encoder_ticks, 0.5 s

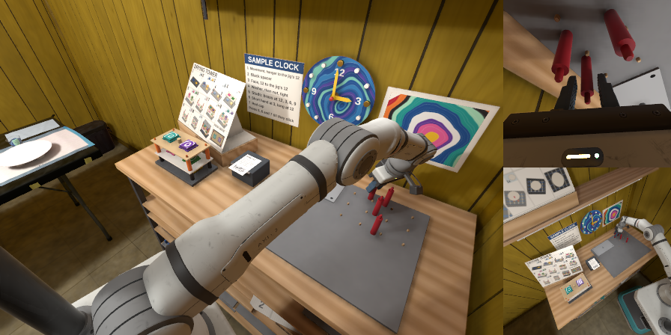R joints 4 66 52 23 59 -88, 808 28 65, 10 33 -94, -96 29 0, 30. Torso joints 557. Camera 114 -206 660, 46 63 -63, 79 -61 -4
2089,2801,2635,2307,2723,1050,30,557

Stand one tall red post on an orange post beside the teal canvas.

2089,2801,2635,2307,2723,1050,0,557
